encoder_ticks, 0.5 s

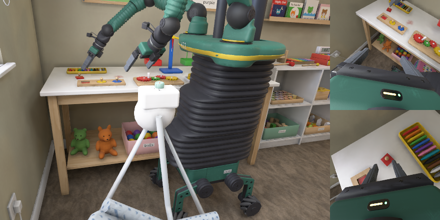R joints 51 72 43 82 78 -26 67, 660 -443 601, 53 -19 -83, -33 -95 1, 49. L joints 17 33 17 136 100 33 14, 436 38 699, 30 -64 -71, -91 -42 0, 110. Torso joints 614. Base. Camera 658 1037 912, -31 -87 -38, -95 32 6
2624,2869,2538,2987,2937,1755,2807,49,2245,2427,2239,3591,3183,2421,2210,110,614,0,0,2048

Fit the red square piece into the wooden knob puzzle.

2646,2926,2578,2882,3120,1789,2476,49,2245,2428,2239,3591,3181,2422,2210,110,614,0,0,2048
